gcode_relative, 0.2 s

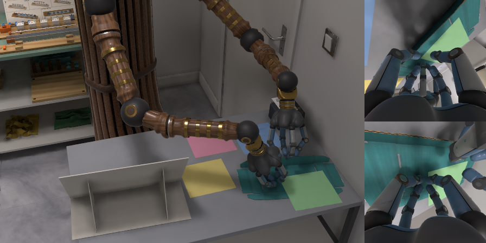R 860 -104 28, 30 36 -88, 94 3 34, 17, tips 0 -20 180, 16 0 179, 0 16 179, -19 -2 180. L 843 -2 77, 36 -35 -87, 69 72 0, 44, tips 0 32 179, 31 0 179, 0 -32 179, -31 0 179. Base. Camera 1412 -1261 1296, -52 58 -62, 75 66 -1

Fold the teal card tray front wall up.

T1 G91 G1 X9.4 Y0.2 Z15.6 A-2.4 B-2.2 C2.1 S42.9
T1 M100 (thumb) 0.0 -6.2 -0.3
T1 M100 (index) 6.2 0.1 0.1
T1 M100 (middle) 0.1 5.8 -0.5
T1 M100 (ring) -6.8 0.8 -1.3
T2 G91 G1 X0.3 Y0.2 Z-0.3 A0.0 B0.0 C0.0 S44.7
